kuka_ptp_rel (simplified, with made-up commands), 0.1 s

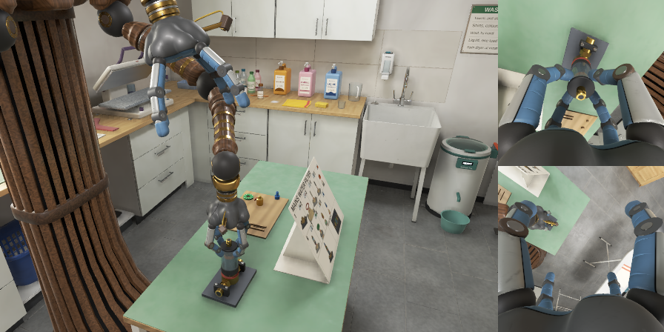R joints 60 108 -86 113 90 -76 155, 713 -292 647, 34 -3 -94, -16 -99 -3, 195, tips 0 -110 179, 109 0 179, 0 109 179, -109 0 179. L joints 4 62 -96 64 66 -73 127, 683 -110 155, 0 0 -100, -46 -89 0, 47, tips 0 32 178, 33 -1 178, -1 -35 178, -34 0 178. Torso joints 674. Base. Camera 1048 -891 847, -32 84 -43, 94 35 0

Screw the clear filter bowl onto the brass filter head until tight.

R: PTP_REL {A1 -0.02, A2 -0.10, A3 -0.14, A4 0.07, A5 -0.16, A6 0.08, A7 0.09}
L: PTP_REL {A1 -0.03, A2 0.86, A3 -1.81, A4 0.26, A5 0.97, A6 1.34, A7 -9.70}
L: GRIP(32.8)
SET_torso({t1 1.7})
